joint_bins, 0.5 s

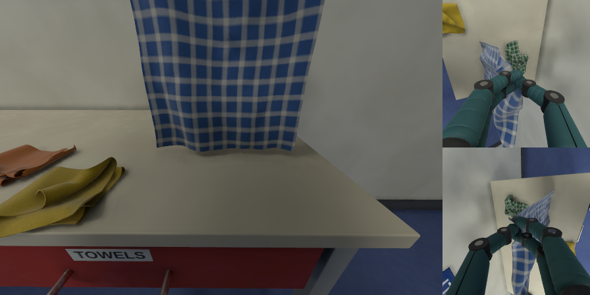R joints 154 63 -77 84 -76 105 56, 503 -141 1304, 48 0 -88, -88 -1 -48, 0, tips 0 -5 146, 12 6 149, -12 -2 146. L joints 149 58 -68 82 -81 109 59, 509 120 1303, 48 0 -88, 88 -1 48, 0, tips 0 6 146, 12 2 145, -12 -6 148. Torso joints 415. Base. Head 0 26. Camera 192 0 976, 90 0 -44, 0 -100 0

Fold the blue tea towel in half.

128 128 128 129 128 128 129 0 128 128 128 128 128 128 128 128 128 128 128 128 129 128 128 129 0 128 128 128 128 128 128 128 128 128 128 89 119 128 128 128
